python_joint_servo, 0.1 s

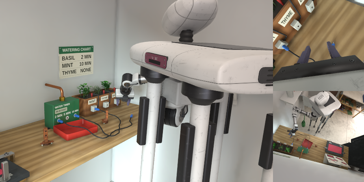R joints 54 107 -93 115 -113 70 80, 816 3 95, 60 -11 -79, -19 -98 0, 56. Torso joints 599. Base. Camera -657 545 554, 89 -38 -23, -38 -92 5
arm.servo_j([0.949, 1.870, -1.620, 2.008, -1.973, 1.224, 1.401])
arm.gripper.move(0.056)
torso.move(0.599)
base.move(0.000, 0.000, 0.000)

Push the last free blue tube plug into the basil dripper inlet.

arm.servo_j([0.956, 1.878, -1.641, 2.007, -1.985, 1.306, 1.532])
